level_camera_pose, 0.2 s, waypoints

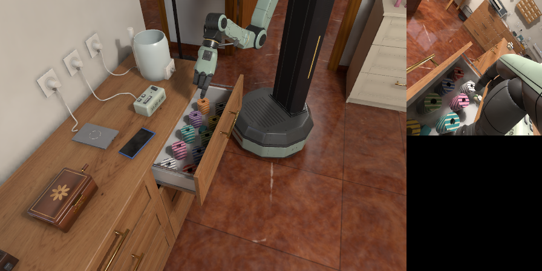R -32 708 911, -20 98 -5, -22 -10 -97, 51, tips 19 8 149, 19 104 150, 8 52 90, -14 49 80. Camera 981, -4 74 67, 100 6 0
R492677478480598495478490403051t500500500i500500500m500500500r500500500

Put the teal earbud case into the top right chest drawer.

done
